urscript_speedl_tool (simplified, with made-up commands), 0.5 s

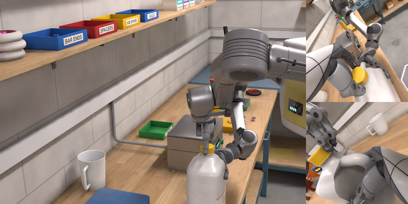R 170 694 1298, -33 30 -90, -92 13 38, 104, tips 8 -15 130, 25 119 132, 7 115 134, -11 118 129. L 170 582 1291, 0 100 0, -19 0 -98, 55, tips 13 -14 134, 26 -85 135, 8 -86 135, -11 -45 64. Camera 853, -1 31 95, 100 3 0

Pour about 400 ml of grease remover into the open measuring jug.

right: speedl(in_tool([0.000, 0.000, 0.000, 0.00, 0.00, 0.00]), a=5)
right: rq_move(8)
right: set_thumb([0.000, 0.000, 0.000])
right: set_index([0.000, 0.000, 0.000])
right: set_middle([0.000, 0.000, 0.000])
right: set_ring([0.000, 0.000, 0.000])
left: speedl(in_tool([0.000, 0.000, 0.001, 0.00, 0.00, 0.18]), a=5)
left: rq_move(117)
left: set_thumb([0.000, -0.006, 0.000])
left: set_index([-0.002, 0.001, 0.000])
left: set_middle([-0.001, 0.004, 0.000])
left: set_ring([0.000, 0.002, 0.010])
